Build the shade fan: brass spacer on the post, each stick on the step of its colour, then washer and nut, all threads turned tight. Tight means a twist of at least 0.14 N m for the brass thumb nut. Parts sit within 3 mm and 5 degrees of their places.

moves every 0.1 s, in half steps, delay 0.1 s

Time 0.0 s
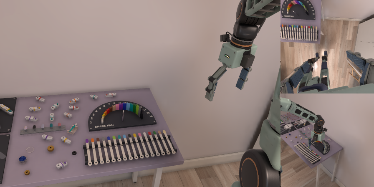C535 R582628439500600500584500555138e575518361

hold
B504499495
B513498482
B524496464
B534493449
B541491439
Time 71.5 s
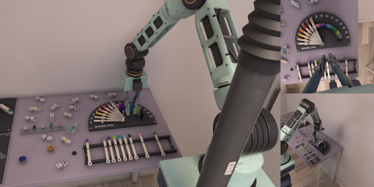C535 R508683469500600501594500535015e545543428

R555530418498518500500
R543548436498512500500
R530556458498506498500
R518552474
R510542486
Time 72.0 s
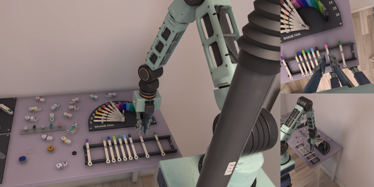C535 R519693454500600500597500525015e543542426

R506532492
R502520496
R500512500
R500508502
hold
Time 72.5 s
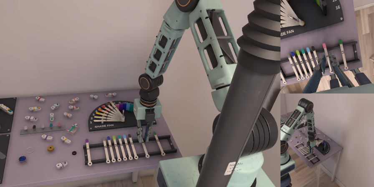C535 R520700453500600500597500525015e540547430

R500500500
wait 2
R500506494
R502512488
R504512482
R506508478
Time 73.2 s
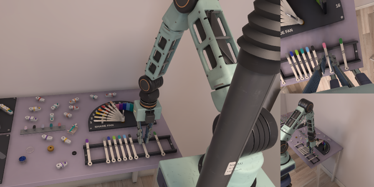C535 R520702451500600500597500525015e538548430

R506506478
R506506480
R504504488
hold
hold
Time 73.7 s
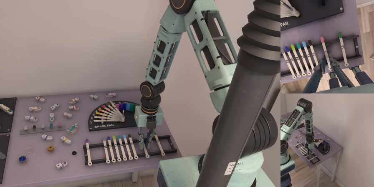C535 R521703446500600500597500526015e536548429

R500500500500500500485
hold
hold
hold
hold
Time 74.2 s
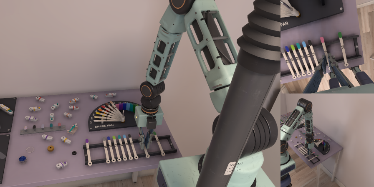C535 R521703446500600500597500526009e536548429

hold
R500490500
R500472500
R496452506
R490432516
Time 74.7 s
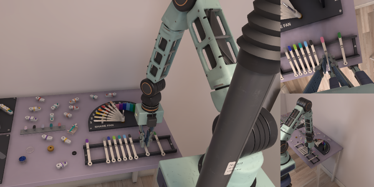C535 R521697447500600501597500525009e539544426

R482428530498498500500e544462480
R474442546498496500500e536480494
R463462566500496500500e518504510
R453482582500494500500e500524526
R445494594500492500500e490540538
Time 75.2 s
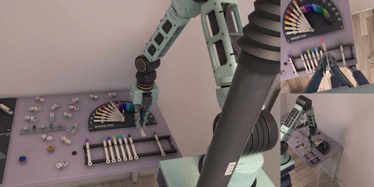C535 R513684462500600500596500529009e545541426

R439498605500492500500
R441500605502494502500
R441502601502496502500
R449502586502496502500
R461504566
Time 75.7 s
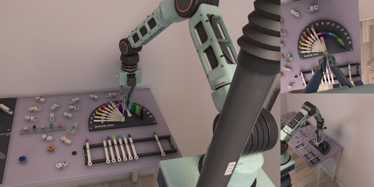C535 R497684488500600498594500534009e540557437

R474504546
R484506528
R490506516502500500500
R494506510
R496506506
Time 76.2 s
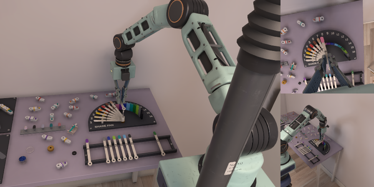C535 R493685496500600500594500534009e537564440

hold
hold
hold
R502502500
R502506498
R500510498
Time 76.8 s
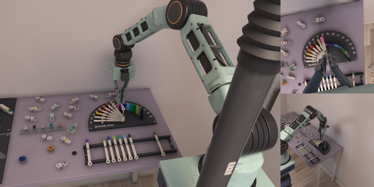C535 R493686496500600500594500534009e537565440

R500512500
R500508500
hold
R500500500
hold
R500504500
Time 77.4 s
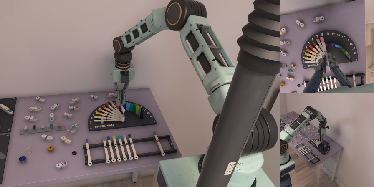C535 R493688496500600500594500534009e537566441

R500522500
R500540500
R500542500
R500530500
R500516498
